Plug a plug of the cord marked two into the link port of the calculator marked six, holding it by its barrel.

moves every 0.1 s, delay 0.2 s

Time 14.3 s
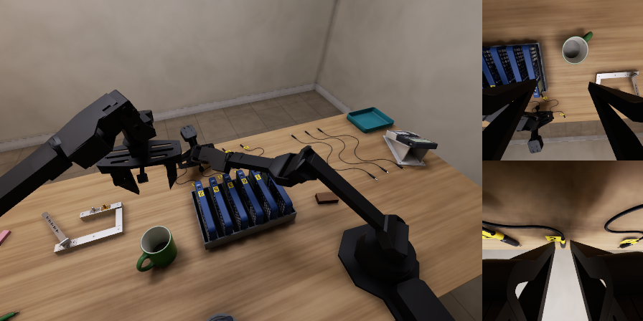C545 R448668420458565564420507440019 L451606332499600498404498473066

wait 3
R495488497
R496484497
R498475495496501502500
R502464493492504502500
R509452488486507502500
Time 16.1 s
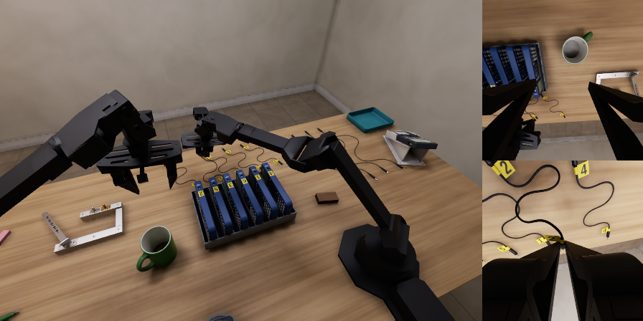C545 R465648406476593529407486467006 L451606332498600498404498473066

R528454484480512503500
R525455486481512503500
R524456487481512503500
R524459489481512503500
R524461489481512503500
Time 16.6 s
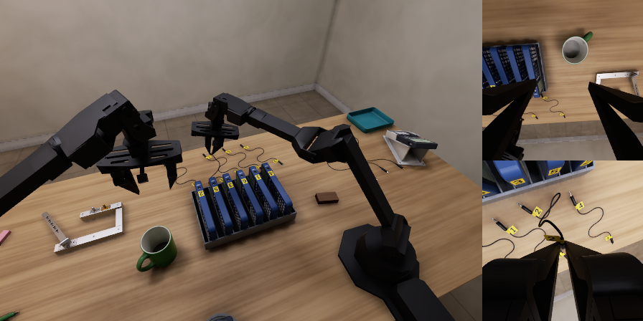C545 R477641398482598502402483488006 L451606332498600498404498473066

R524463488481513503500
R525465486481512503500
R528469482481512502500
R529473479480511502500
R529476479481511502500
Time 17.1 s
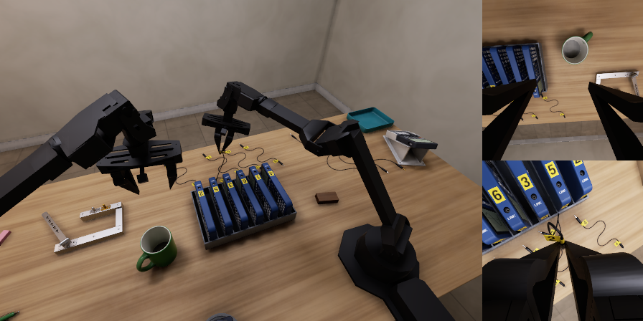C545 R486635393482596477402484510006 L451606332498600498404498473066

R527478480482510502500
R524481481484510502500
R521483481486509502500
R517484483488507502500
R513484485490506502500
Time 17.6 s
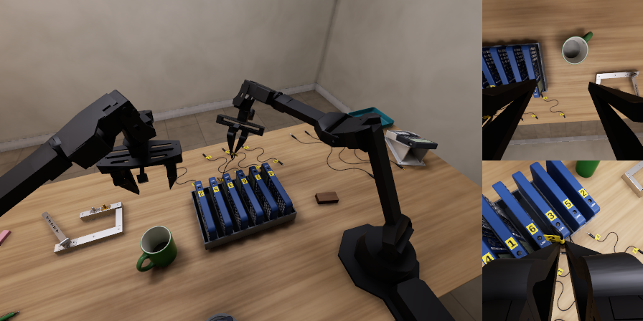C545 R497633385479586454404491527006 L451606332498600498404498473066

R510485488493505502500
R509486490495505502500
R506486493497504502500
R504486496498503503500
hold
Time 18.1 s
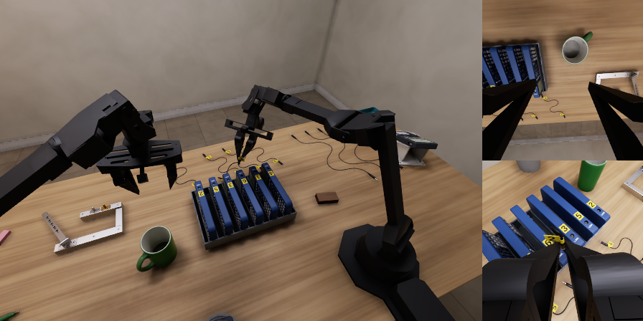C545 R501634379477579444406497534006 L451606332498600498404498473066

hold
R501484500
hold
hold
hold
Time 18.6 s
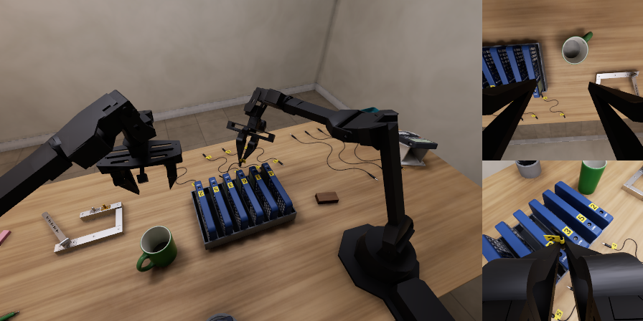C545 R502634378476578442406498535006 L451606332498600498404498473066

hold
hold
hold
hold
hold
